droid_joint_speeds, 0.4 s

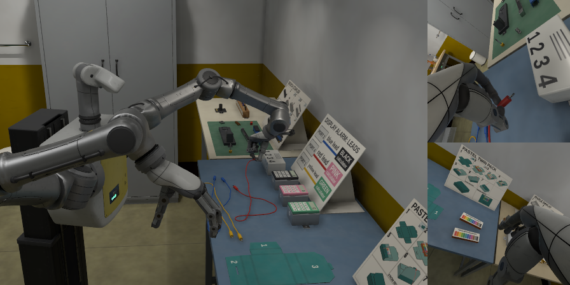R joints 70 120 -47 109 -69 71 -164, 442 -448 378, 0 0 -100, 100 0 0, 104, tips 9 -10 133, 25 112 135, 6 113 135, -11 113 131. L joints 94 74 -124 61 -78 97 -60, 529 598 85, -19 -16 -97, 64 -77 0, 0, tips 18 -42 121, 19 -62 122, 7 -49 67, -11 -47 60. Torso joints 678. Base. Camera 619 -1275 886, -13 92 -36, 99 15 1

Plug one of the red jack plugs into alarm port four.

[0.00, 0.00, 0.00, 0.00, 0.00, 0.00, 0.00, 0.00, 0.000, 0.000, 0.000, 0.000, 0.000, 0.000, 0.000, 0.000, 0.000, 0.000, 0.000, 0.000, 0.00, 0.08, -0.01, 0.17, -0.36, -0.36, -0.45, 1.00, 0.000, 0.000, 0.000, 0.000, 0.000, 0.000, 0.000, 0.000, 0.000, 0.000, 0.000, 0.000, 0.000, 0.000, 0.000, 0.000]
